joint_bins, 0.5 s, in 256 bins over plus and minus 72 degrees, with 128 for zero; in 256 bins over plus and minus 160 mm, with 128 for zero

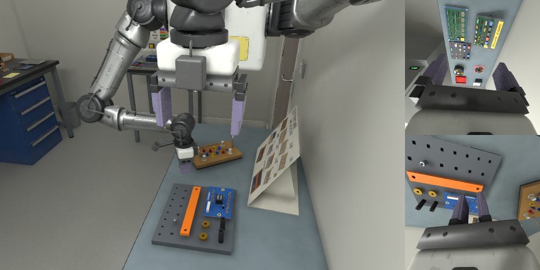R joints 21 33 -93 124 20 -89 -25, 154 -87 162, 0 0 -100, -89 -46 0, 20. L joints 110 19 -107 75 -69 85 -128, 609 90 606, 0 0 -100, 0 100 0, 94. Torso joints 749. Base. Camera 948 179 779, -84 -21 -50, -24 97 0

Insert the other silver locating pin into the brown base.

143 123 137 104 148 141 111 55 128 128 128 128 128 128 128 255 128 128 128 128
